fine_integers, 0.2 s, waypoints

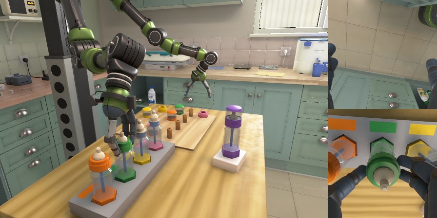R 507 -636 993, 0 3 -100, 3 100 3, 41, tips 0 -29 146, 12 29 146, -12 29 147. L 601 220 896, 0 0 -100, -100 0 0, 126, tips 0 75 145, 12 -74 147, -12 -74 147. Base. Camera 748 -1087 1262, -26 91 -33, 96 26 -2
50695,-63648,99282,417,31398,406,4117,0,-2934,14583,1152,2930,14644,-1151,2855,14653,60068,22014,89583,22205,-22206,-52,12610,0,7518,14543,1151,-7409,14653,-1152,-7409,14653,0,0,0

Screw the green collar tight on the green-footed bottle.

50695,-63713,99241,5995,30808,273,2324,0,-134,13383,1152,830,13944,-1152,755,13953,60060,22076,89560,22205,-22207,-32,12610,0,7519,14542,1151,-7410,14652,-1152,-7410,14652,-61,-32,-2
